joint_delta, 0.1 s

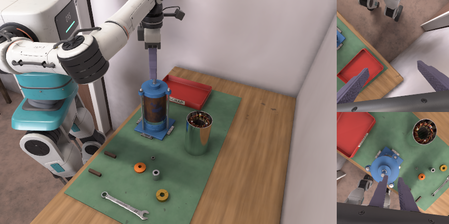R joints 104 32 -83 97 -76 103 63, 446 -132 289, 0 -1 -100, 6 -100 1, 26. L joints 135 57 -116 112 -64 94 -100, 392 274 302, 0 0 -100, -50 87 0, 128. Torso joints 385. Base. Camera 484 -860 737, 2 76 -65, 100 -1 2

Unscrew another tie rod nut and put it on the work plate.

R513469481484510483603500 L499501500500500499500500 B500500500
